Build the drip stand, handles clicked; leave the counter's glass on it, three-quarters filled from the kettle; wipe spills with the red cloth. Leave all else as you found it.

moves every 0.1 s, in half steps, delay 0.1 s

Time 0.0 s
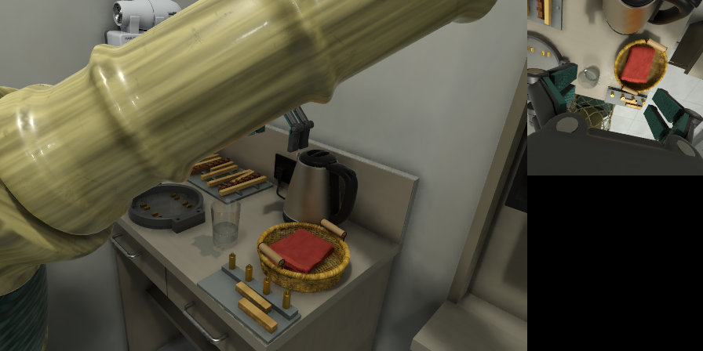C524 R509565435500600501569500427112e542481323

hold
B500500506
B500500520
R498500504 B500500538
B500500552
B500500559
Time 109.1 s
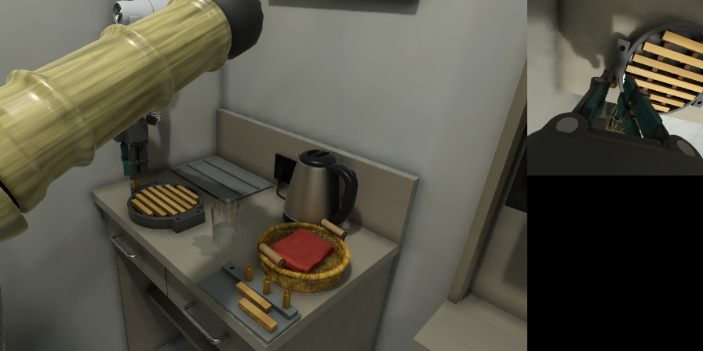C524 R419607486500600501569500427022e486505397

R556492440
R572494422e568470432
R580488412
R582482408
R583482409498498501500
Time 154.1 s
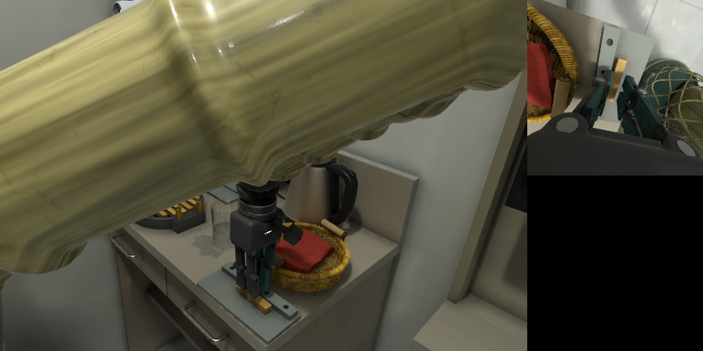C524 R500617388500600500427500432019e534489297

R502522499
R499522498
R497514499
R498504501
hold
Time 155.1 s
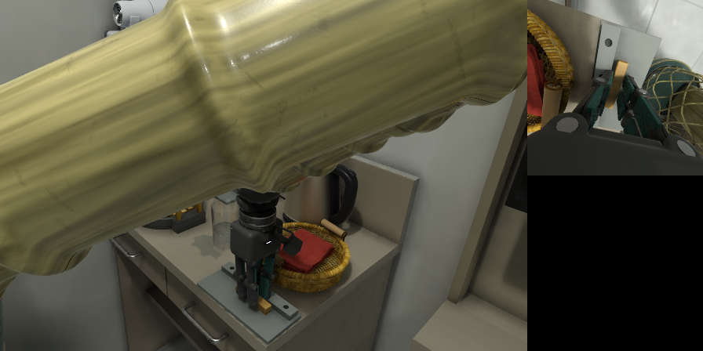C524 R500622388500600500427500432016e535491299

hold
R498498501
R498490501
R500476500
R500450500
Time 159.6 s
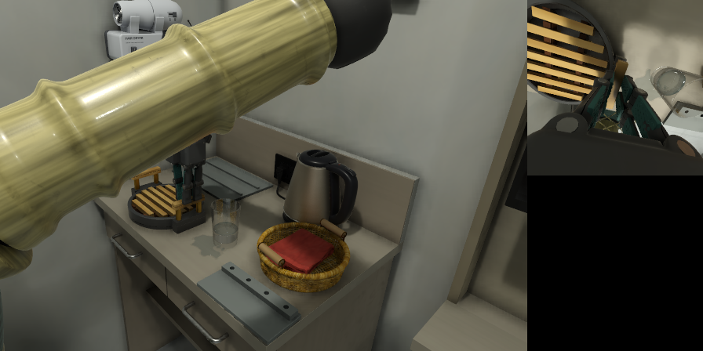C524 R459608454501600501569500428015e519502363

R501512502
R501504502
R501498502
R501496502
hold
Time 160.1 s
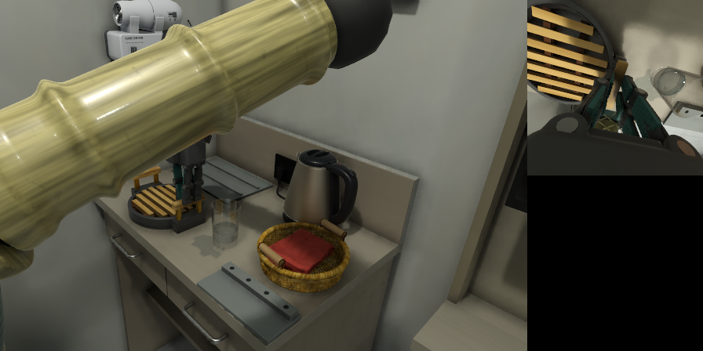C524 R459608454501600501569500428015e519502362

hold
R500500500
hold
hold
hold
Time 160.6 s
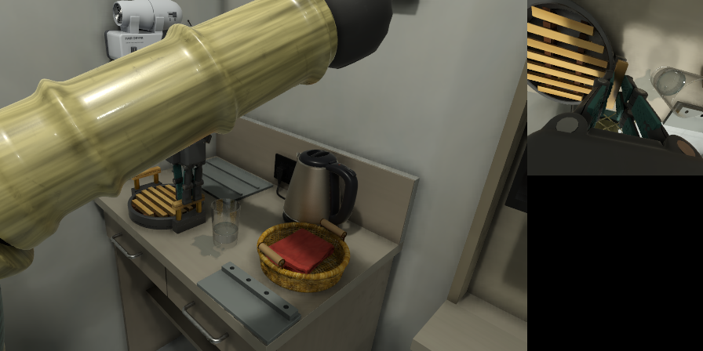C524 R459608454501600501569500428015e519502362

R500500500500500500510
R500500500500500500507
hold
hold
R500494500
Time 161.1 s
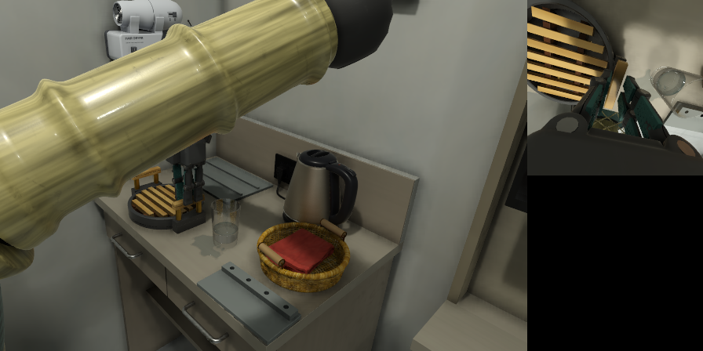C524 R460608454501600501569500428022e519502362

R498482501
R500468500500500500540
R503456498498500501540
R515458490498500501540
R535474476500500500540
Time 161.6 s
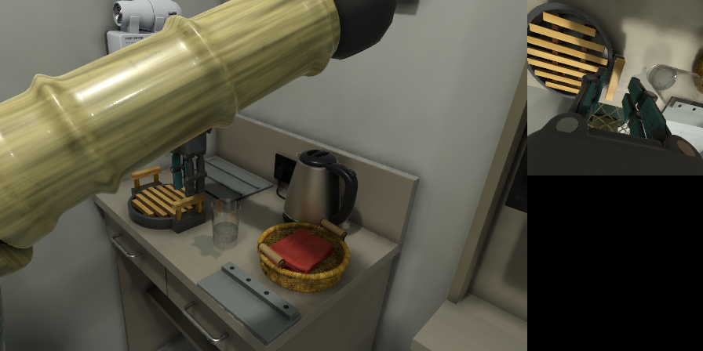C524 R461599453500600500569500428062e520498359

R555490460500500500533
R575496447
R582496442
R570498447
R550502463
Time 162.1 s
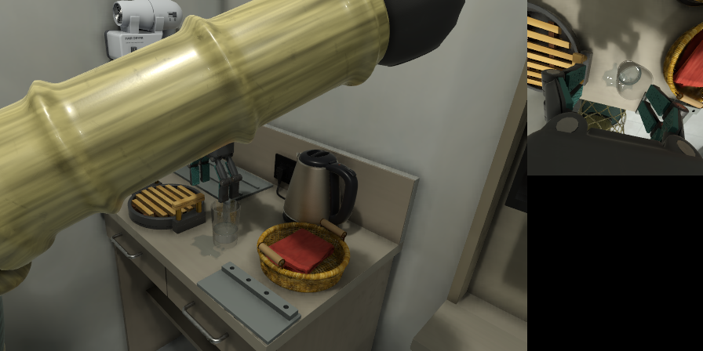C524 R480597440500600501569500428095e530498339

R526510482
R510512493
hold
R500502500
hold
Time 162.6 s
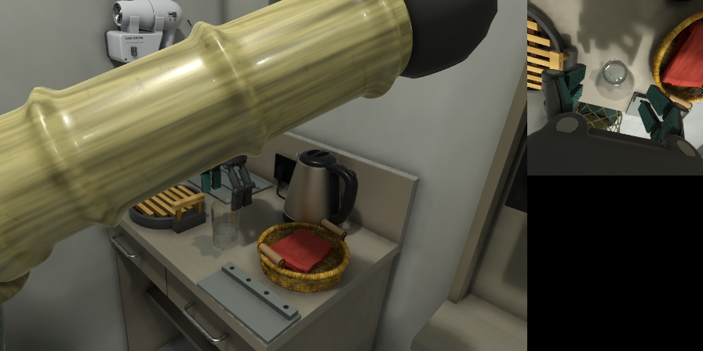C524 R483599437500600500569500428095e531499336

hold
R501510502
R501524502
R501542502
R501552502
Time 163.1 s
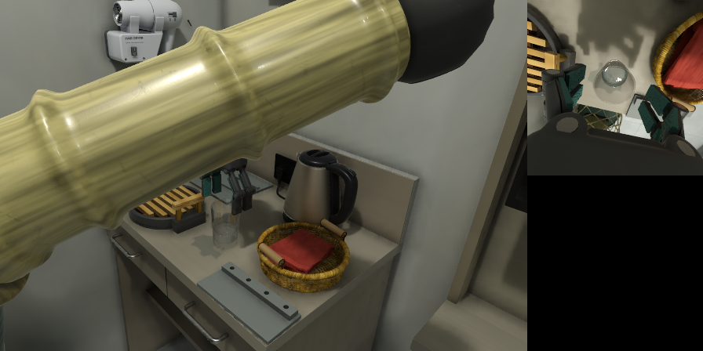C524 R484605438500600500569500428095e532502338

R500546500
R500532500
R498514501
hold
hold
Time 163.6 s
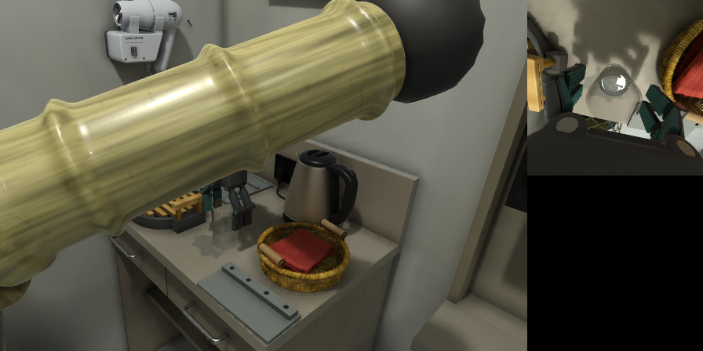C524 R484612438500600500569500427095e533506340

R499500498500500500465
hold
hold
hold
hold
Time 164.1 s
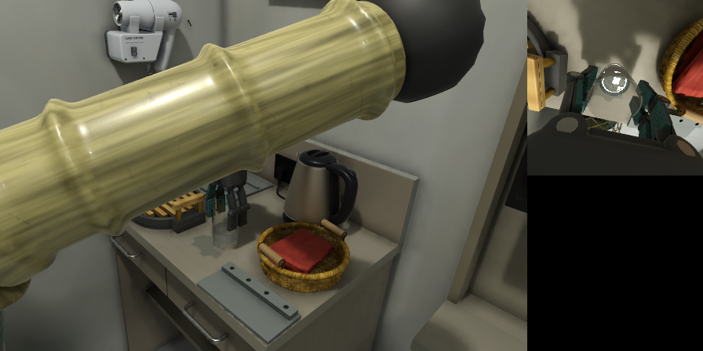C524 R484612438500600500569500427065e533506340

hold
R500500500500500500493
R500500500500500500504
R500498500
R500486500
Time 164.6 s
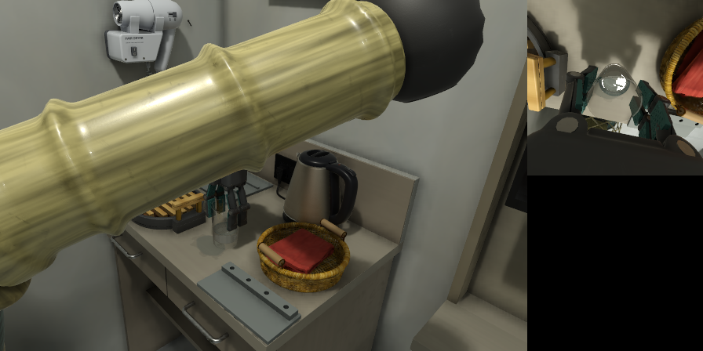C524 R484612438500600500569500427065e533506340

R498468501
R498440501
R498418501
R497412502
R491420508
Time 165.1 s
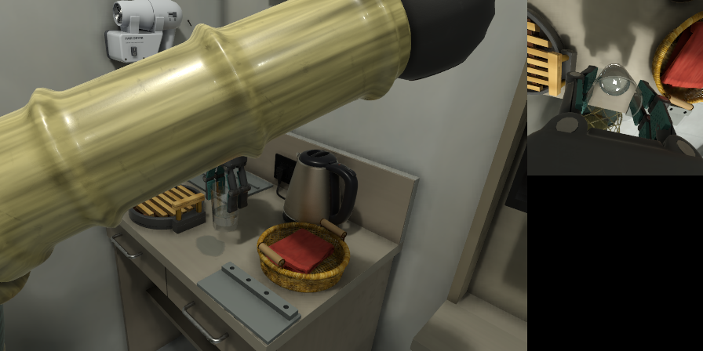C524 R483596438501600500569500427065e531498336

R474446525
R452474540
R435490557
R423496565e458492580
R420500567e453494583
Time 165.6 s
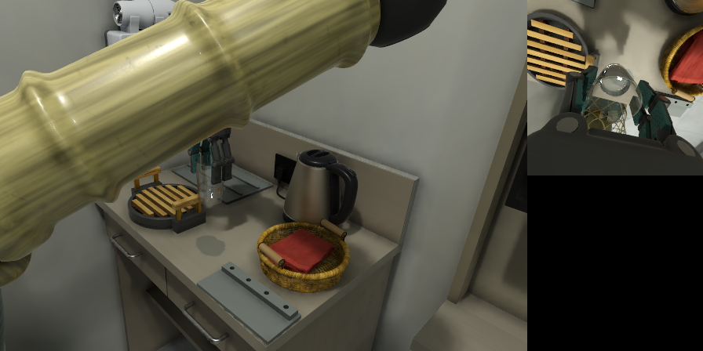C524 R470588450501600499569499428065e523493349

R420498567e451500581
R420498567e450502580
R420500567e448504577
R423500565e447506572
R432504556e453510563
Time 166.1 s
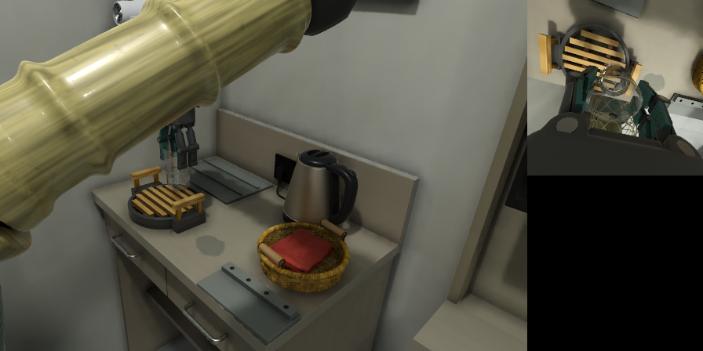C524 R448588468501600499569499427065e508494372

R452522540e467514547
R475542520e484522530
R492542506e497522517
R498530501e503516508
R500516500e502508503
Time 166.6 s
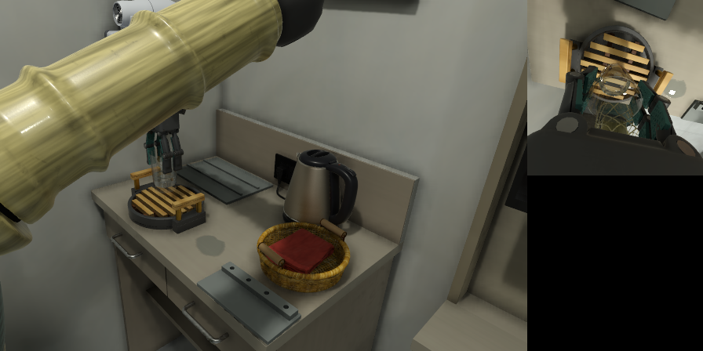C524 R441597474500600500569500427065e503499380

Re500502500
hold
hold
hold
hold
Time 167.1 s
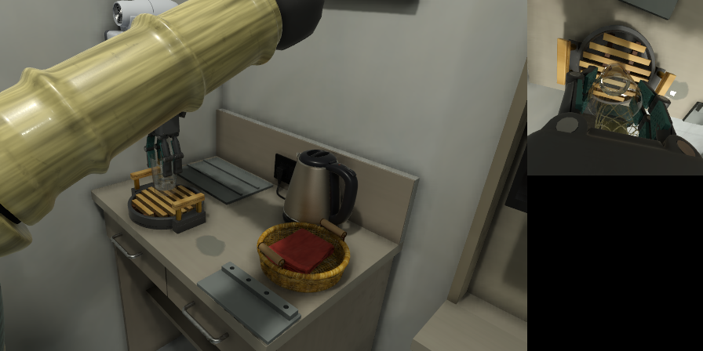C524 R441598474500600500569500428065e503500380

R502508499
R502516499
R502520499
R501518502
R500514500
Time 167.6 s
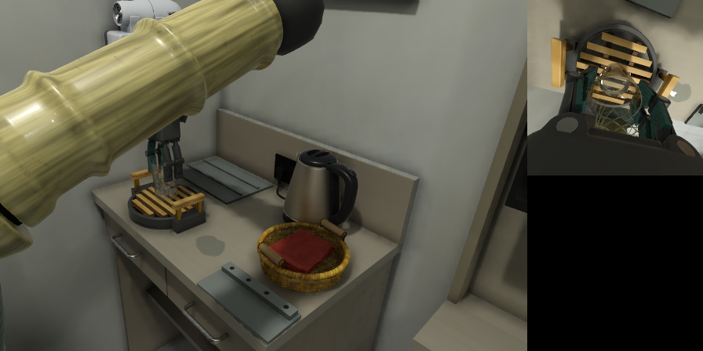C524 R441602474500600500569500427065e504502381

R500512500
hold
hold
R500498500
hold
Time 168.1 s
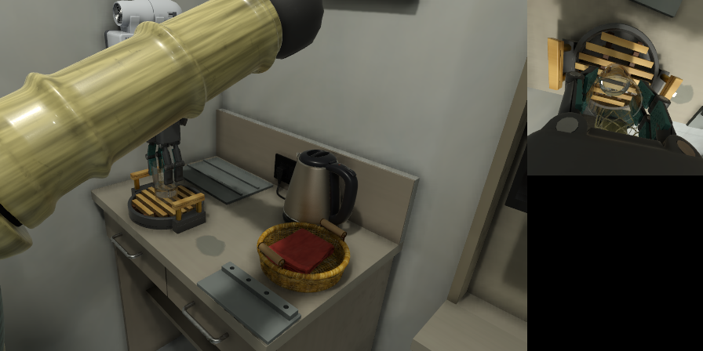C524 R441603474500600500569499427065e504503382

hold
hold
R500500500500500500516
hold
hold
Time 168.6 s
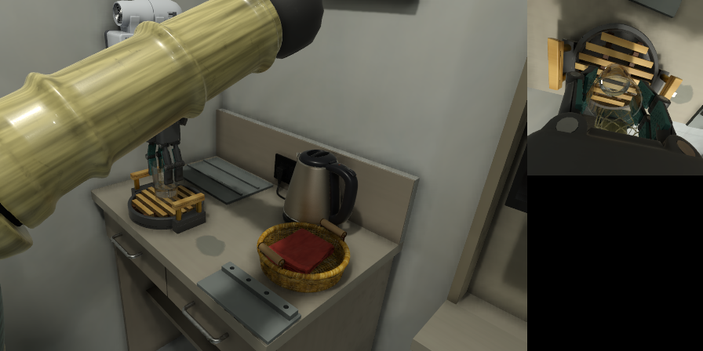C524 R441603474501600500569499427077e504502382

hold
R500496500
R500488500
R500474500501500502500
R500452500
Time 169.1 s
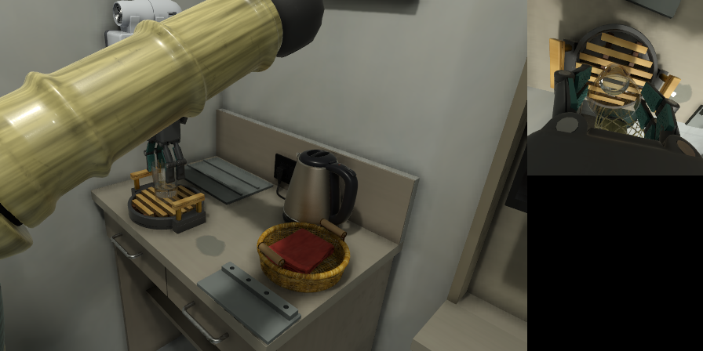C524 R441601474500600500569500427082e504501381

R505442497502500499460
R518456490504500495460
R538474481508500490460
R570486467513502484472
R591490455519502478500
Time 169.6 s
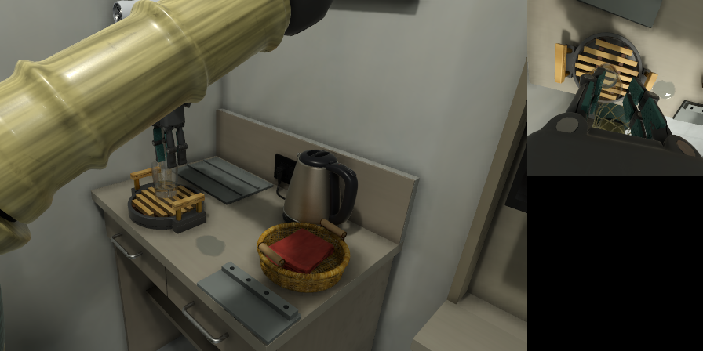C524 R450591470508599507569500427038e507492371

R603490449522502475500
R609490447524502474500e524444414
R611490446522502473500e519448414
R611488443522502473500
R611488443522502473500
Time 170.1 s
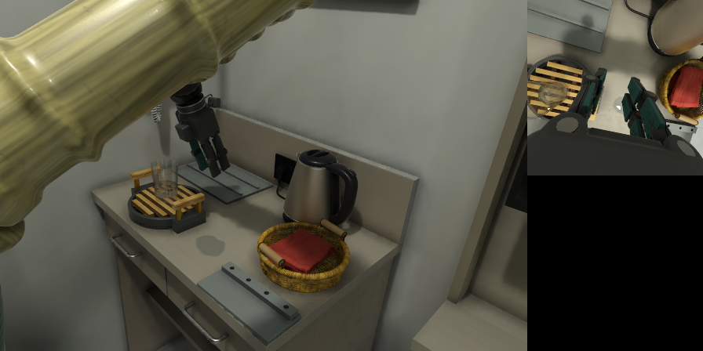C524 R480588455531591528567500426038e514479348

R613490445524502471500
R611490446524504471500e528490420
R611490446522504473500e534502419
R611490446522502473500e536512418
R611492446522502473500e537524416
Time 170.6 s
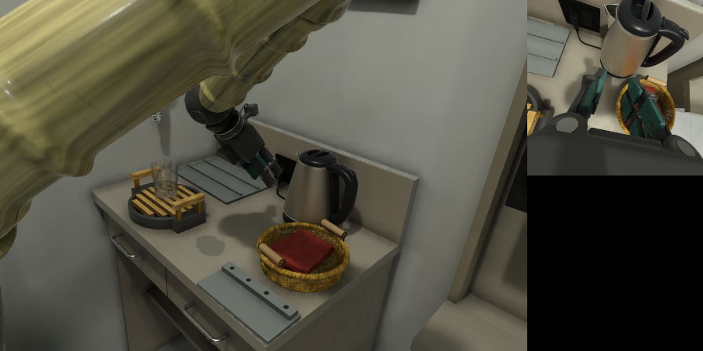C524 R511585440552572546566500425038e523477324

R607494451522502473500e538534421
R605500462519502475500e537542434
R595510484515502480500e534546457
R584520503513502487500e526544485
R570528520507502493500e521540505
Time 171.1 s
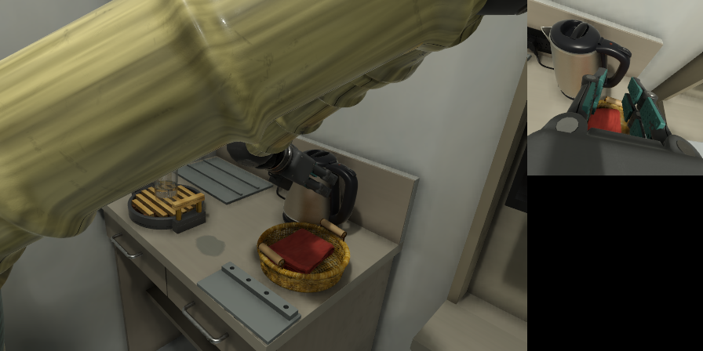C524 R537586433565552556565500424038e532488309

R555528528502502496500e515536519
R534522525
R517514518
R505506507
R501500502
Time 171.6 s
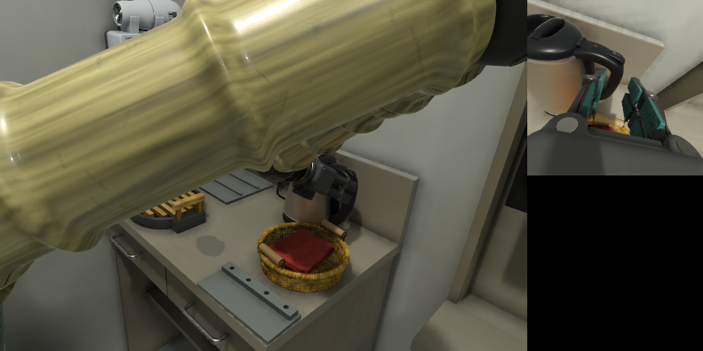C524 R546592438566550555564500423038e535493312

hold
hold
R505504507
R512510514502498499500
R522516521
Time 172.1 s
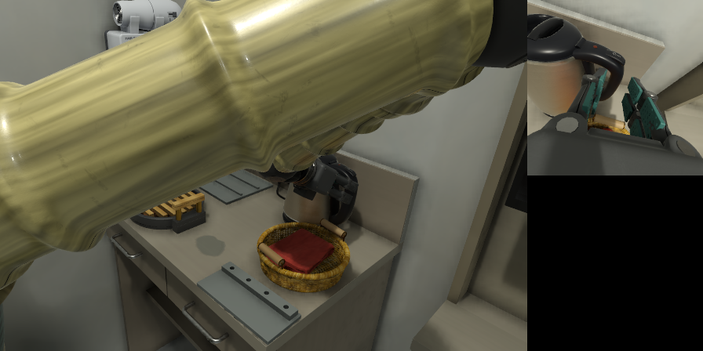C524 R548593440566550556565500424038e535494313

R530522526
R532524529
R529524529e506522520
R524518520e506520515
R515512511e504512509
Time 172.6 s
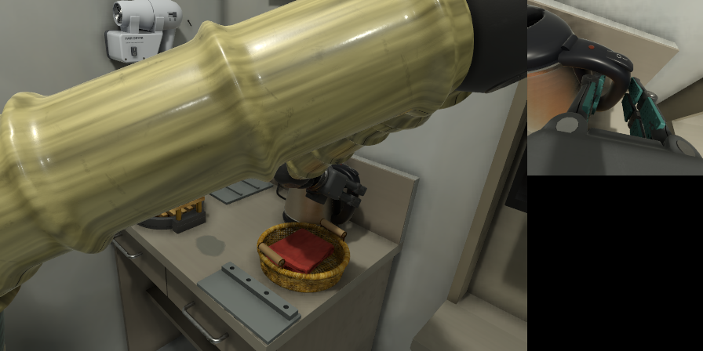C524 R555599446566550556565500424038e536499319

R507504507e502506503
hold
hold
R499500498500500500462
R500500500
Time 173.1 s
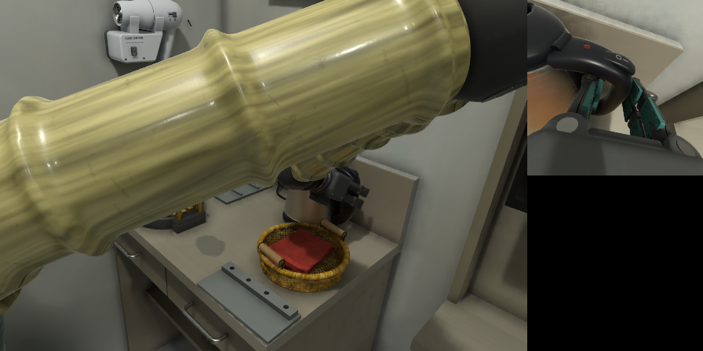C524 R557599447566550556565500424034e537500320

hold
hold
hold
hold
R497496499
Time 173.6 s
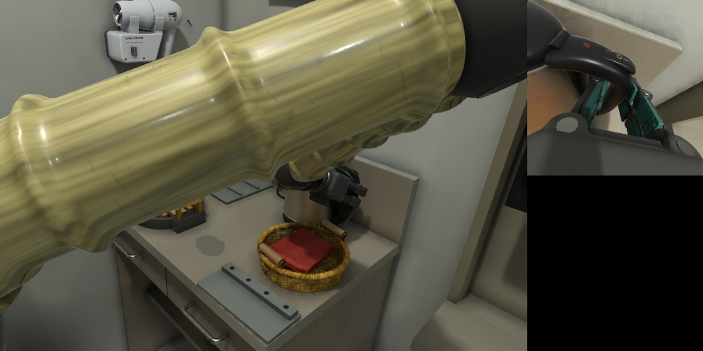C524 R557599447567549555565498424027e536500321

R497490499504502502500
R497482499506504501500
R498466501506508498500
R497456502508512497500
R496458501511510498500
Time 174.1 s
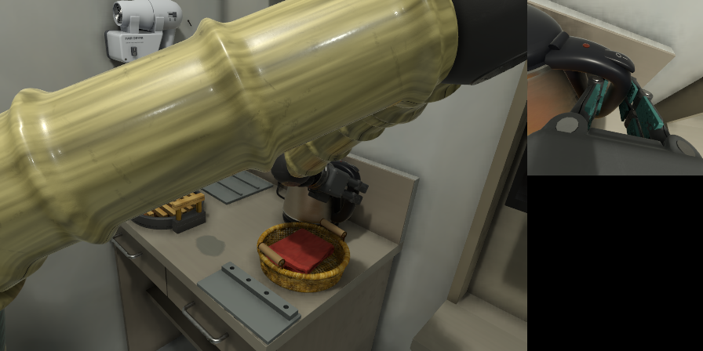C524 R557595447572547551560495420027e534496324

R494466499510506500500
hold
R498488501509502506500
R498492501512502507500e510516486
Re508512487
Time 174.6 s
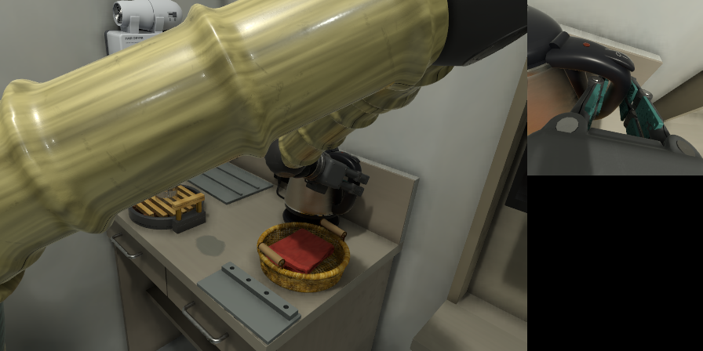C524 R557592448575544550557497418027e533495324

R496492498
R494492499509498506500
hold
hold
hold
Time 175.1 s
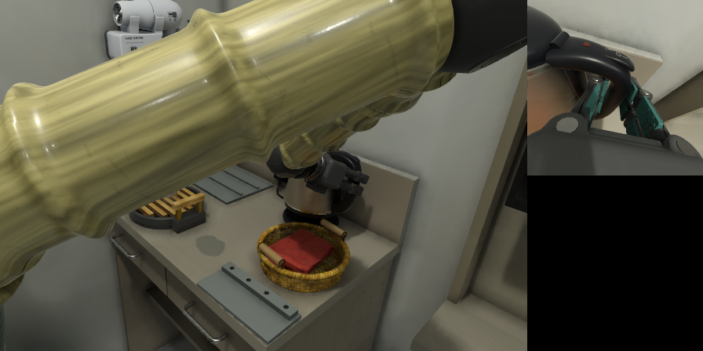C524 R557592447574544551558498418027e534496323

R497492499
hold
hold
R496482498509502506500
R493468497
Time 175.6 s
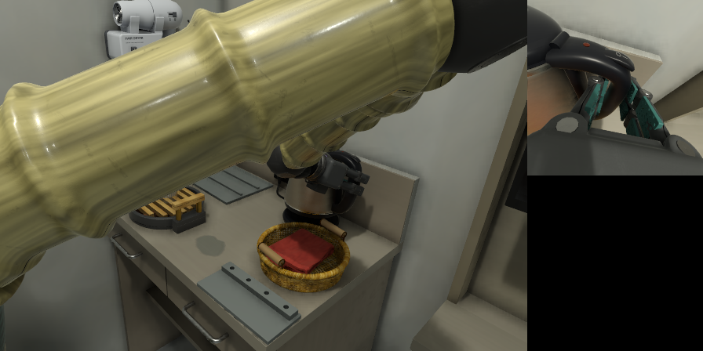C524 R557591447574544551557498418027e534495323

R486450497509502503500e492482488
R473440496508504502500e487474492
R446446496503500498500e483470500
R420456496498494494500e476466514
R401464497496492491500e471464525
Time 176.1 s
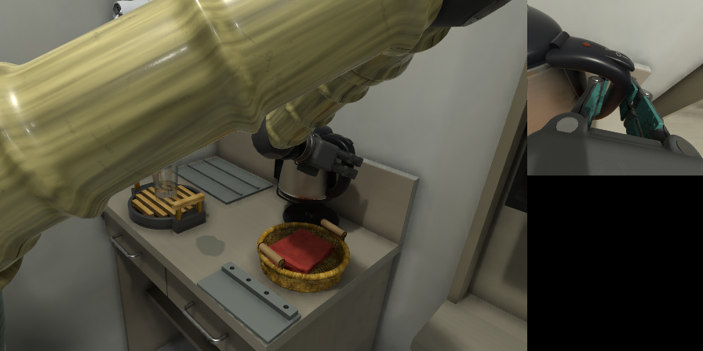C524 R546579446576541550557493418027e528485324

R394466497493492490500e466464533
R390468495493490490500e462462536
R390466495493490490500e457462539
R390466495492490488500e452462543
R388468496490490490500e447462543
